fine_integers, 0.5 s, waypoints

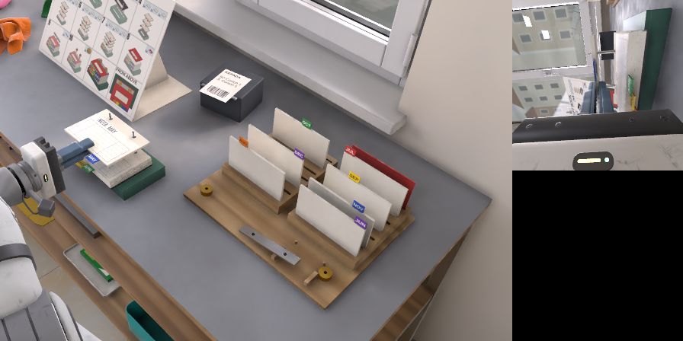R 462 378 94, 99 -16 -2, -2 0 -100, 4. Camera -30 -309 826, 62 36 -70, 56 -83 6
46160,37839,9382,-11417,13391,-13215,389

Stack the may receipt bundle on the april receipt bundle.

46248,37783,7328,-12305,14530,-12381,1389
